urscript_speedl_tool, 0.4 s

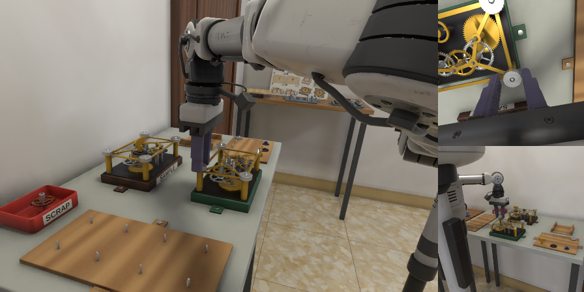R -24 210 502, -1 100 0, -29 0 -96, 31. Base. Camera 294, 2 33 94, 100 -6 0

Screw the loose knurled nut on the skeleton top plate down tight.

speedl(in_tool([0.000, 0.000, 0.000, 0.00, 0.00, -2.25]), a=5)
rq_move(184)
set_base([0.000, 0.000, 0.000])
